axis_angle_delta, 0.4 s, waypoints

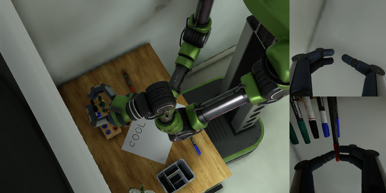R 593 -53 178, 100 0 -4, 0 100 1, 5, tips 0 -12 129, 12 10 130, -12 10 131. L 661 70 708, 66 -70 -27, 64 71 -30, 17, tips 0 18 130, 12 -16 131, -12 -16 131. Base. Camera 680 572 1962, -14 -33 -93, -91 40 -1

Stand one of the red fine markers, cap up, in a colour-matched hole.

right position: -0.1 0.0 -0.3; rotation: 0.84 0.54 -0.04 0.2; gripper: 0.0; thumb: 0.0 0.5 -0.2; index: 0.0 -0.6 -0.4; middle: 0.0 -0.6 -0.3
left position: -0.1 0.0 0.0; gripper: 1.7; thumb: 0.0 0.0 0.0; index: 0.0 0.0 0.0; middle: 0.0 0.0 0.0
base: 0.0 0.0 0.0
